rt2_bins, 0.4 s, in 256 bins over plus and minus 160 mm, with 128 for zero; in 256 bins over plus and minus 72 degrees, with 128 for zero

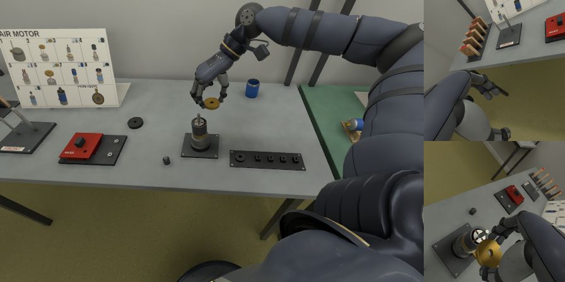R 502 -271 182, 0 -1 -100, 22 98 -1, 42, tips 15 16 124, 23 73 126, 6 73 125, -10 42 56, -22 42 51. L 435 431 222, 0 -1 -100, -100 0 0, 56, tips 15 -11 124, 24 -82 126, 7 -82 125, -10 -41 66, -21 -39 59. Base. Head -31 50. Camera 116 -40 529, 55 -33 -76, -52 -86 0

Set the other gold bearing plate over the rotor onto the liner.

0 126 159 123 128 128 164 183 127 129 128 128 128 128 128 128 128 128 128 128 128 128 128 128 128 128 128 128 128 107 128 128 128 128 128 128 128 128 128 128 128 128 128 128 128 128 128 128 128 128
